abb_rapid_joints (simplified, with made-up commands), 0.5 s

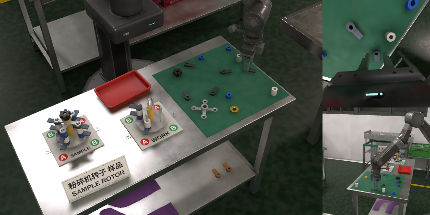R joints -31 61 71 0 48 1, 596 249 741, -1 0 -100, -50 87 1, 37. Torso joints 413. Base. Camera 1450 -664 1802, -59 35 -73, 54 84 -3
MoveAbsJ [-31.1,61.3,70.7,0.4,48.1,0.8], v10, fine, tool0;
g_MoveTo 37.3;
Set_torso [412.6];
Set_base [0.0,0.0,0.0];

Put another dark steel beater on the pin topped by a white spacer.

MoveAbsJ [-31.2,62.7,70.6,0.4,46.9,0.9], v30, fine, tool0;
